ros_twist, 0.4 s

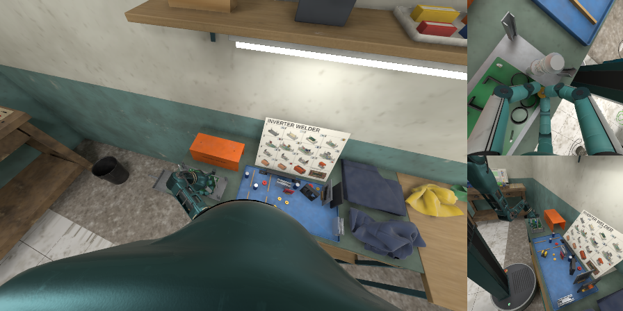R 356 191 41, -7 -43 -90, -100 5 6, 12, tips 0 -18 151, 6 4 146, -15 9 150. Base. Camera 98 14 852, 53 10 -84, 19 -98 0

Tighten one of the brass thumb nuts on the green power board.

twist: {linear: {x: 0.007, y: -0.003, z: 0.002}, angular: {x: 0.01, y: -0.02, z: 1.29}}
gripper: {position: 0.000}
thumb: {thumb_x: 0.000, thumb_y: 0.049, thumb_z: -0.029}
index: {index_x: -0.039, index_y: -0.023, index_z: -0.028}
middle: {middle_x: 0.061, middle_y: -0.034, middle_z: -0.043}
cmd_vel: {linear: {x: 0.000, y: 0.000}, angular: {z: 0.000}}
